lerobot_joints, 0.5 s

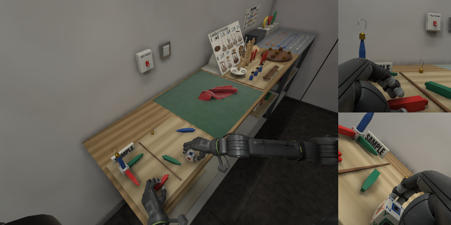R joints 27 16 -63 102 2 -48 38, 467 98 881, 25 26 -93, 75 56 36, 38, tips 14 15 104, 21 66 105, 5 65 105, -8 36 48, -19 35 44. L joints -19 62 -35 113 -80 -38 172, 411 261 876, 63 -53 -56, -77 -45 -45, 17, tips 11 -24 103, 20 -49 103, 7 -58 106, -9 -35 48, -19 -35 44. Torso joints 791. Camera 151 293 1460, 70 -25 -67, -40 -91 -7
{"right_j1.pos": 27.0, "right_j2.pos": 16.0, "right_j3.pos": -63.0, "right_j4.pos": 101.7, "right_j5.pos": 2.2, "right_j6.pos": -47.7, "right_j7.pos": 38.0, "right_grip.pos": 47, "right_thumb_x.pos": 13.5, "right_thumb_y.pos": 14.9, "right_thumb_z.pos": 104.3, "right_index_x.pos": 20.5, "right_index_y.pos": 65.8, "right_index_z.pos": 105.1, "right_middle_x.pos": 5.5, "right_middle_y.pos": 65.1, "right_middle_z.pos": 105.0, "right_ring_x.pos": -8.1, "right_ring_y.pos": 35.7, "right_ring_z.pos": 47.7, "right_little_x.pos": -18.6, "right_little_y.pos": 34.8, "right_little_z.pos": 43.9, "left_j1.pos": -19.1, "left_j2.pos": 61.9, "left_j3.pos": -35.2, "left_j4.pos": 113.4, "left_j5.pos": -79.8, "left_j6.pos": -38.5, "left_j7.pos": 172.3, "left_grip.pos": 22, "left_thumb_x.pos": 11.2, "left_thumb_y.pos": -23.7, "left_thumb_z.pos": 103.4, "left_index_x.pos": 20.1, "left_index_y.pos": -49.3, "left_index_z.pos": 103.2, "left_middle_x.pos": 7.1, "left_middle_y.pos": -57.9, "left_middle_z.pos": 105.5, "left_ring_x.pos": -8.7, "left_ring_y.pos": -35.2, "left_ring_z.pos": 48.3, "left_little_x.pos": -18.5, "left_little_y.pos": -34.8, "left_little_z.pos": 44.1, "t1.pos": 791.4}

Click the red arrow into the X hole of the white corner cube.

{"right_j1.pos": 33.0, "right_j2.pos": 18.9, "right_j3.pos": -62.7, "right_j4.pos": 104.6, "right_j5.pos": 17.9, "right_j6.pos": -47.8, "right_j7.pos": 33.7, "right_grip.pos": 53, "right_thumb_x.pos": 13.1, "right_thumb_y.pos": 11.1, "right_thumb_z.pos": 104.2, "right_index_x.pos": 19.5, "right_index_y.pos": 67.3, "right_index_z.pos": 105.2, "right_middle_x.pos": 5.5, "right_middle_y.pos": 66.6, "right_middle_z.pos": 105.1, "right_ring_x.pos": -8.0, "right_ring_y.pos": 34.0, "right_ring_z.pos": 54.5, "right_little_x.pos": -17.8, "right_little_y.pos": 33.1, "right_little_z.pos": 49.5, "left_j1.pos": -18.7, "left_j2.pos": 69.9, "left_j3.pos": -34.4, "left_j4.pos": 125.5, "left_j5.pos": -51.6, "left_j6.pos": -42.1, "left_j7.pos": 150.4, "left_grip.pos": 39, "left_thumb_x.pos": 12.6, "left_thumb_y.pos": -16.7, "left_thumb_z.pos": 104.4, "left_index_x.pos": 20.0, "left_index_y.pos": -60.3, "left_index_z.pos": 105.7, "left_middle_x.pos": 5.2, "left_middle_y.pos": -61.4, "left_middle_z.pos": 105.4, "left_ring_x.pos": -8.6, "left_ring_y.pos": -34.4, "left_ring_z.pos": 54.1, "left_little_x.pos": -17.4, "left_little_y.pos": -32.0, "left_little_z.pos": 48.9, "t1.pos": 791.5}
